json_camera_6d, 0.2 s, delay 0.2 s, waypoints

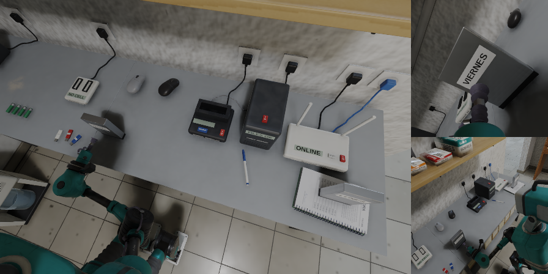R -418 6 715, 30 -89 34, 72 44 53, 40. Camera 725, -7 -37 -93
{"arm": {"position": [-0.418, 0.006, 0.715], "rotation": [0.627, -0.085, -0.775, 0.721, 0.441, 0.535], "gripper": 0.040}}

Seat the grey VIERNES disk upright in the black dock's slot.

{"arm": {"position": [-0.405, -0.025, 0.731], "rotation": [0.626, -0.083, -0.775, 0.720, 0.442, 0.534], "gripper": 0.000}}
